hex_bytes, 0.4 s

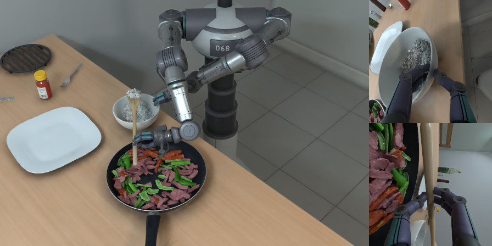R -168 950 986, -97 25 -4, -24 -96 -16, 4, tips 0 -8 96, 8 7 95, -8 7 95. L -119 986 1230, -77 62 17, 59 58 56, 0, tips 0 7 96, 8 -4 97, -8 -4 97. Camera 1053, -1 66 75, 100 2 0

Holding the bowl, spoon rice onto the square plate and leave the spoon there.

83881686684F84E7D1FFF800800800800800800800800800800800800800800800FFF800800800800800800800800800
